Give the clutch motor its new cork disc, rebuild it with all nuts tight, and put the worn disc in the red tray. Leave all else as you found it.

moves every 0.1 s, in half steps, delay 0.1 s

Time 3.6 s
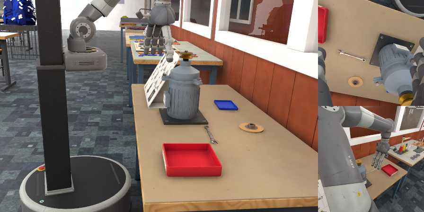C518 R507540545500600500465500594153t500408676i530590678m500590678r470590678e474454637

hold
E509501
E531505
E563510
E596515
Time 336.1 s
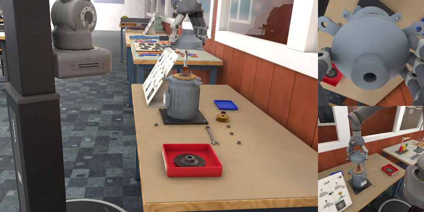C518 R535530588500600499580501560125t500424677i530566679m500572678r470565679e456419547

hold
hold
R500516498
R500536500
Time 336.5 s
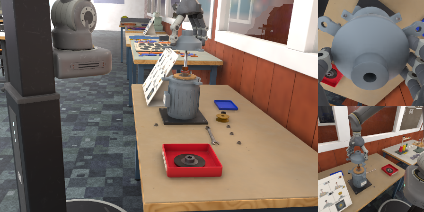C518 R535531589500600500580500560125t500424677i530566679m500572678r470565679e456419547

R500548500
R500548500e510514525
R500546498
R500542500
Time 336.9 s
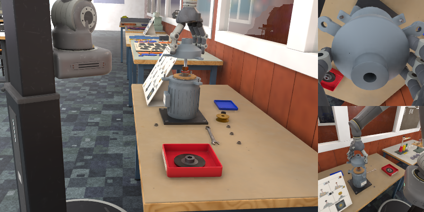C518 R535542588500600500580501560125t500424677i530566679m500572678r470565679e459422551

R500534500498502498500
R500522500
R498514500500500500500i500487501m500480501
R500510498
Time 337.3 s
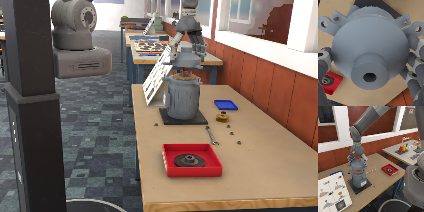C518 R535550589500600499581500559125t500424677i530566679m500572678r470565679e461424555

hold
R500498500
hold
hold
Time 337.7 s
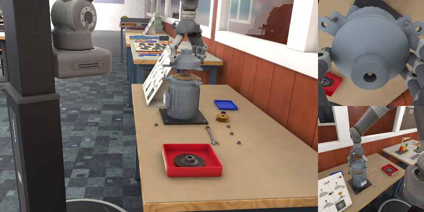C518 R535552589500600499580500559125t500424677i530566679m500572678r470565679e462425555

R500514500
R500530500
R500534500
R500526500
R500518500
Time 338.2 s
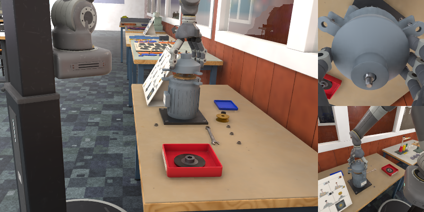C518 R535556589500600499580501559125t500424677i530566679m500572678r470565679e464427558

R500514500
R498510500
R500510498
hold
